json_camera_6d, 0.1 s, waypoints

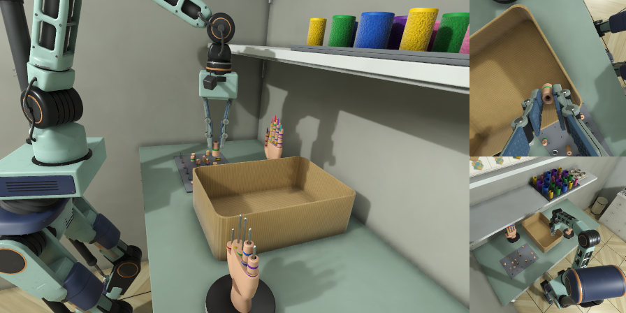R -52 -46 751, -6 92 39, -100 -3 -9, 19. Base. Camera 531, 6 -92 -39
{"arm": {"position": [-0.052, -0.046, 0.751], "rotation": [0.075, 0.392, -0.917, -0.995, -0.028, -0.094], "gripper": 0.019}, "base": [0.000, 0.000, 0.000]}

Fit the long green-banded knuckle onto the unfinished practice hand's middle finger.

{"arm": {"position": [-0.020, -0.012, 0.646], "rotation": [0.202, 0.390, -0.898, -0.977, 0.021, -0.210], "gripper": 0.000}, "base": [0.000, 0.000, 0.001]}
